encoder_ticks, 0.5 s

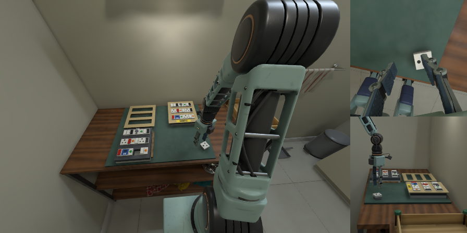R joints 10 22 1 128 1 30 -39, 397 -57 102, 1 1 -100, 49 -87 -1, 57. Torso joints 420. Base. Camera 1 128 710, 71 -5 -70, -8 -100 0
2165,2293,2061,3506,2054,2389,1605,57,420,0,0,2048

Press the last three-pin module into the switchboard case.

2208,2341,2041,3484,2057,2368,1586,57,420,0,0,2048
